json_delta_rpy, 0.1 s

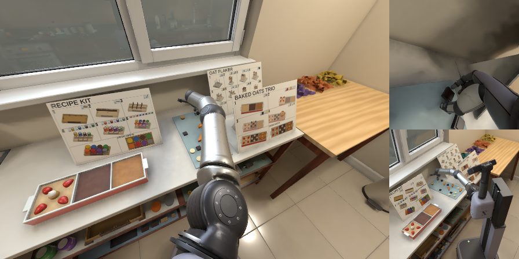R 335 -744 22, 0 0 -100, -16 -99 0, 22, tips 13 16 105, 12 63 105, 5 37 62, -8 34 55. Base. Head -67 45. Camera 81 -78 573, 27 -65 -71, -92 -38 0

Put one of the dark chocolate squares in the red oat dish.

{"arm": {"position": {"x": 0.4, "y": 0.4, "z": -0.2}, "rotation": {"roll": 0.0, "pitch": 0.0, "yaw": 0.3}, "grip": 0.19, "thumb": {"thumb_x": 0.0, "thumb_y": 3.1, "thumb_z": 0.0}, "index": {"index_x": 0.0, "index_y": -2.4, "index_z": 0.0}}}
